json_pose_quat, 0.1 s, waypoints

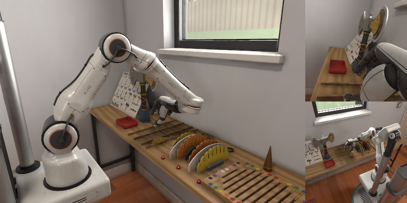R 555 156 122, -26 55 -79, 37 81 45, 40, tips 22 24 177, 22 109 178, 9 61 105, -14 57 94, -30 56 84. Base. Camera -50 -785 555, 51 81 -29, 84 -55 -4
{"arm": {"position": [0.555, 0.156, 0.122], "rotation": [0.181, -0.148, -0.934, -0.268], "gripper": 0.040, "thumb": [0.022, 0.024, 0.177], "index": [0.022, 0.109, 0.178], "middle": [0.009, 0.061, 0.105], "ring": [-0.014, 0.057, 0.094], "little": [-0.030, 0.056, 0.084]}, "base": [0.000, 0.000, 0.000]}

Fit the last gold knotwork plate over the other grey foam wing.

{"arm": {"position": [0.554, 0.150, 0.116], "rotation": [0.179, -0.126, -0.948, -0.229], "index": [0.022, 0.108, 0.178], "ring": [-0.014, 0.058, 0.093]}, "base": [-0.001, 0.001, 0.000]}
